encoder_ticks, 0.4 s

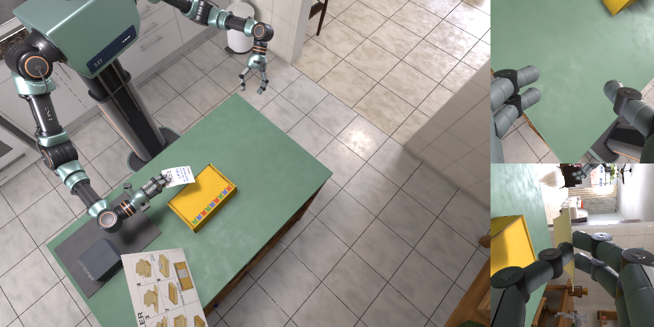R joints 14 29 69 112 -90 -92, 515 -235 212, 18 98 -11, 6 10 99, 0, tips 0 -6 145, 12 6 146, -12 7 146. L joints 12 39 87 82 -85 47, 524 314 188, 23 -67 -71, -73 -60 33, 59, tips 0 39 146, 12 -38 146, -12 -38 147. Torso joints 887. Base. Camera 1001 -374 1251, -25 32 -91, 81 58 -1
2207,2382,2828,3326,1028,996,0,0,-6,145,12,6,146,-12,7,146,2190,2497,3042,2978,1076,2587,59,0,39,146,12,-38,146,-12,-38,147,887,0,0,2048

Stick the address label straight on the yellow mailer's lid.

2207,2383,2825,3328,1026,994,0,0,4,140,12,-3,141,-12,-2,143,2189,2496,3046,2976,1077,2590,59,0,38,146,12,-38,146,-12,-37,147,887,15,37,2032
